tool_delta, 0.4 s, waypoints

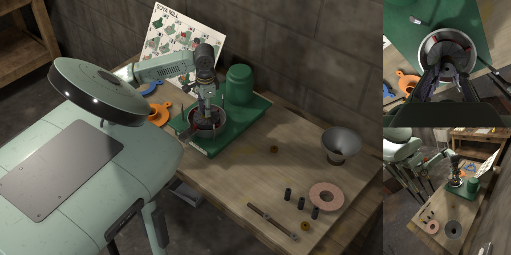R -1 1123 1167, 0 100 0, 29 0 -96, 28. Base. Camera 1285, -4 72 69, 100 5 0

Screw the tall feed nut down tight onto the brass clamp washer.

R499500501500500399515 B500500500
